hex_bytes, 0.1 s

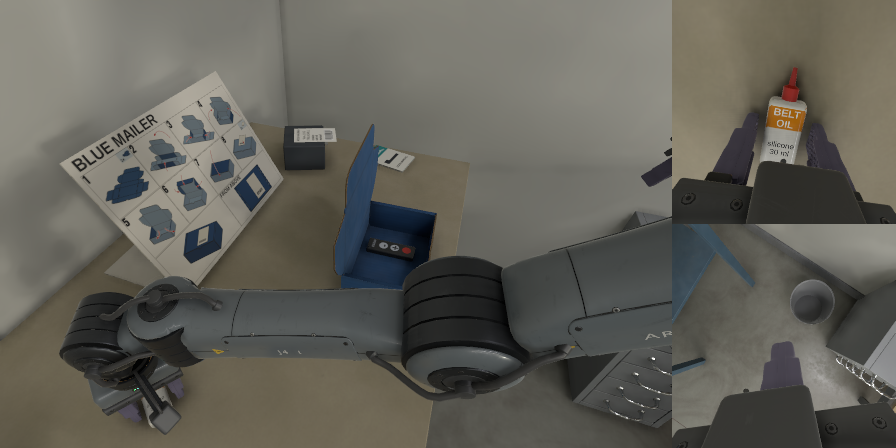R 669 442 667, -17 91 39, 91 -1 41, 0. L -255 567 256, -8 99 11, 82 0 57, 50. Base. Camera 582, 1 66 75, 100 -2 0

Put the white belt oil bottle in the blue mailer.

800800800800800800FF97FF7FC7FF8008008007AE800800800
